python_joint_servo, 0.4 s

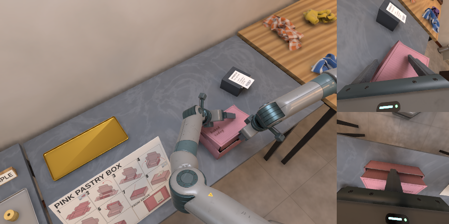R joints 83 13 -105 97 68 -72 81, 607 21 90, 22 3 -98, -15 99 0, 0. L joints 72 26 -95 65 123 -43 -17, 742 36 77, 10 -70 -70, -58 -62 53, 110. Torso joints 762. Base. Camera 296 528 1057, 50 -24 -83, -46 -89 -2
right.servo_j([1.453, 0.234, -1.832, 1.698, 1.181, -1.261, 1.417])
right.gripper.move(0.000)
left.servo_j([1.258, 0.458, -1.653, 1.129, 2.153, -0.753, -0.300])
left.gripper.move(0.110)
torso.move(0.762)
base.move(0.000, 0.000, 0.000)

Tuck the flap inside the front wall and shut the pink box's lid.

right.servo_j([1.489, 0.295, -1.853, 1.897, 1.118, -1.295, 1.560])
left.servo_j([1.241, 0.441, -1.631, 1.101, 2.131, -0.758, -0.428])
